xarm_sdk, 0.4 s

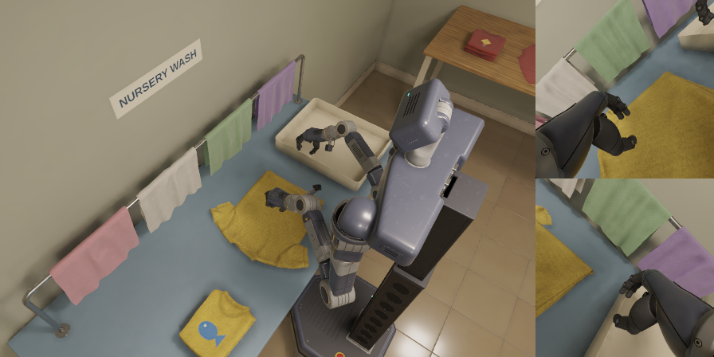R 492 -290 930, 18 3 -98, 97 19 18, 39, tips 15 20 124, 24 74 125, 6 74 125, -10 40 66, -21 39 59. L 429 34 930, 20 -3 -98, -97 15 -20, 39, tips 15 -20 124, 24 -74 126, 6 -74 125, -10 -40 66, -21 -39 59. Base. Camera -16 781 2218, 34 -51 -79, -82 -58 3
right.set_servo_cartesian([491.8, -290.2, 929.9, 169.5, 0.2, 100.8])
right.set_gripper_position(349)
right.move_thumb(14.5, 19.6, 124.4)
right.move_index(23.9, 73.9, 125.5)
right.move_middle(6.2, 74.1, 125.0)
right.move_ring(-9.6, 39.9, 65.7)
right.move_little(-21.4, 39.2, 59.5)
left.set_servo_cartesian([429.5, 33.7, 930.3, -168.2, -0.2, -98.8])
left.set_gripper_position(347)
left.move_thumb(15.2, -19.6, 124.3)
left.move_index(24.0, -73.6, 125.6)
left.move_middle(6.4, -74.1, 125.1)
left.move_ring(-9.6, -39.8, 65.7)
left.move_little(-20.9, -38.7, 59.2)
base.move(0.0, 0.0, 0.0)

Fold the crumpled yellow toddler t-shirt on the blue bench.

right.set_servo_cartesian([521.5, -242.2, 919.6, 174.9, 0.1, 98.6])
right.set_gripper_position(350)
right.move_thumb(14.6, 19.3, 124.4)
right.move_index(23.8, 73.6, 125.4)
right.move_ring(-9.7, 39.8, 65.7)
right.move_little(-20.8, 39.5, 59.3)
left.set_servo_cartesian([489.4, 77.0, 920.9, -172.5, -0.1, -95.3])
left.set_gripper_position(350)
left.move_thumb(15.3, -19.4, 124.4)
left.move_middle(6.3, -74.2, 125.0)
left.move_ring(-9.7, -39.8, 65.8)
left.move_little(-20.6, -38.6, 59.1)
base.move(0.1, 0.1, 0.0)
